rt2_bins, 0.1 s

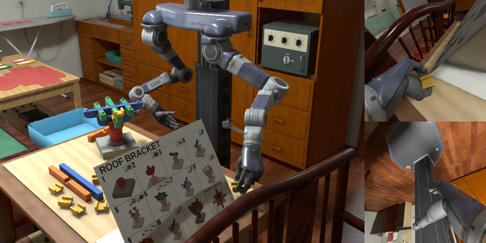R 85 -81 763, -42 90 -13, -31 -27 -91, 96, tips 15 -12 123, 21 106 124, 4 106 125, -13 107 122, -28 104 102. L 438 637 854, 29 -19 -94, -59 -81 -2, 31, tips 15 -22 124, 24 -68 126, 7 -69 125, -10 -40 61, -21 -39 55. Base. Camera 1363 1392 1606, -62 -68 -40, -73 68 -3

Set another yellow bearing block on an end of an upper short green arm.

0 128 128 128 128 128 128 0 128 128 128 128 128 128 128 128 128 128 128 128 128 128 128 128 128 144 128 128 128 212 128 128 128 128 128 128 128 128 128 128 127 127 128 127 127 128 128 128
